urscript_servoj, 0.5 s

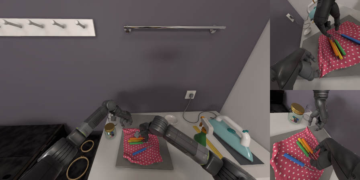R joints 51 25 -56 106 36 -83 36, 477 -37 289, -3 -2 -100, 90 44 -4, 14, tips 15 26 124, 15 67 125, 6 44 74, -10 41 66, -21 39 59. L joints 59 19 -45 64 73 -75 -44, 582 87 280, 0 0 -100, -32 95 0, 18, tips 15 -24 124, 15 -70 125, 6 -44 74, -10 -40 66, -22 -39 60. Torso joints 326. Base. Camera 95 4 821, 89 4 -45, 4 -100 0
servoj([0.8908, 0.4280, -0.9840, 1.8536, 0.6274, -1.4464, 0.6281]) # right
rq_move(218) # right
set_thumb([0.015, 0.026, 0.124]) # right
set_index([0.015, 0.067, 0.125]) # right
set_middle([0.006, 0.044, 0.074]) # right
set_ring([-0.010, 0.041, 0.066]) # right
set_little([-0.021, 0.039, 0.059]) # right
servoj([1.0336, 0.3370, -0.7873, 1.1230, 1.2760, -1.3040, -0.7651]) # left
rq_move(207) # left
set_thumb([0.015, -0.024, 0.124]) # left
set_index([0.015, -0.070, 0.125]) # left
set_middle([0.006, -0.044, 0.074]) # left
set_ring([-0.010, -0.040, 0.066]) # left
set_little([-0.022, -0.039, 0.060]) # left
set_torso([0.326])
set_base([0.000, 0.000, 0.0000])

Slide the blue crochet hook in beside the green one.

servoj([0.7683, 0.4085, -1.0856, 1.9921, 0.3948, -1.4883, 0.8471]) # right
servoj([1.0332, 0.3351, -0.7878, 1.1178, 1.2758, -1.3019, -0.7686]) # left
rq_move(208) # left
set_index([0.015, -0.069, 0.125]) # left
set_little([-0.021, -0.040, 0.059]) # left
set_torso([0.327])
